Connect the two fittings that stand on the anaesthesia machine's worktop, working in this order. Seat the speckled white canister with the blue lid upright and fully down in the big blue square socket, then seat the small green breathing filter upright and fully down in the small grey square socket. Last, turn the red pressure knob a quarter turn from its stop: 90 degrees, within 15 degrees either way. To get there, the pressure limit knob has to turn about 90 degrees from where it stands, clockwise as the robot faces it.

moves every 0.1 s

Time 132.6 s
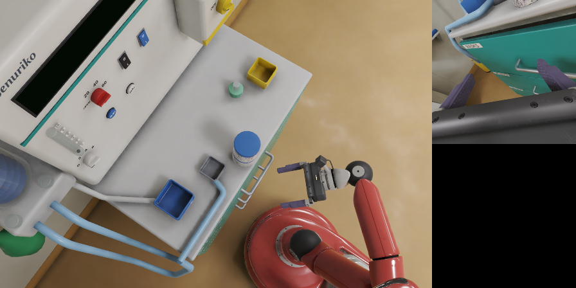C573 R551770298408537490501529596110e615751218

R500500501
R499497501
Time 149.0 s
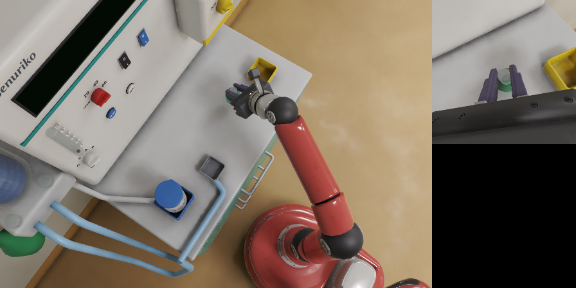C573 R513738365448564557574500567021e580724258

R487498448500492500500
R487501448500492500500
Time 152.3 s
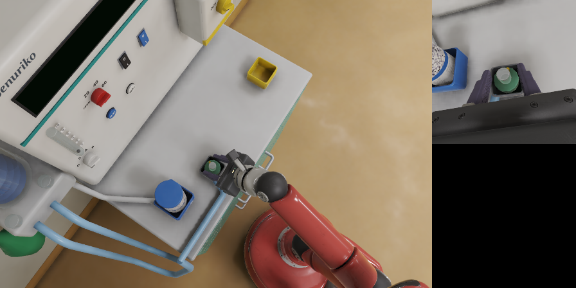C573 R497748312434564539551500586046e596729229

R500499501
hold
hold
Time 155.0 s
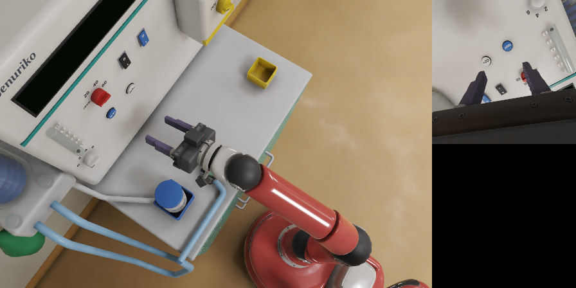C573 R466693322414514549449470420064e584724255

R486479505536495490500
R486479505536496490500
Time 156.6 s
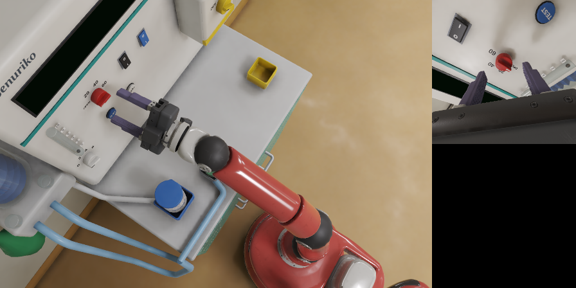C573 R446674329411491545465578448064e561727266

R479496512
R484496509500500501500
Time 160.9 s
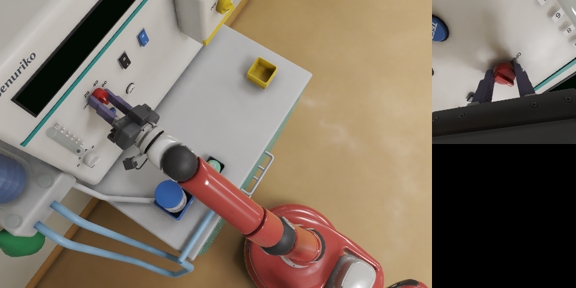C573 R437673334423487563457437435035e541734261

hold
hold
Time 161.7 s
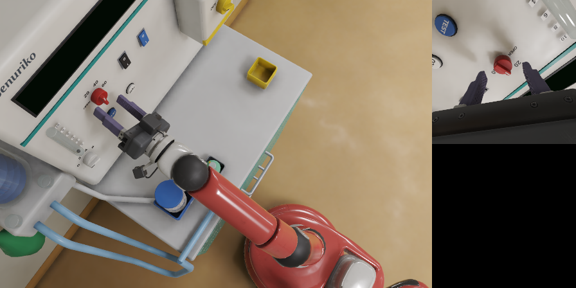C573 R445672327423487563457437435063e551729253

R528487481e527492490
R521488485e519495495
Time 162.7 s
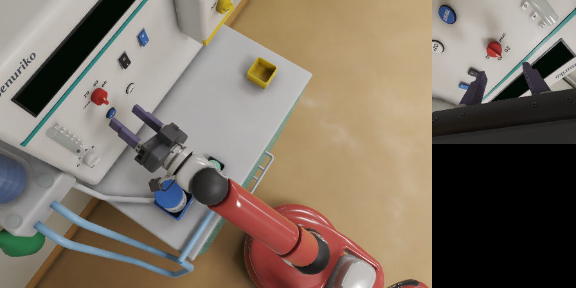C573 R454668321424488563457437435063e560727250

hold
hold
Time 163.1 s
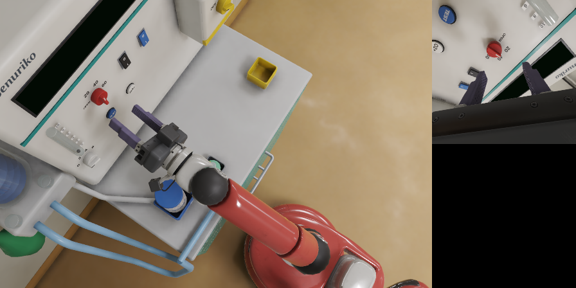C573 R454668321424488563457437435063e560727250

done
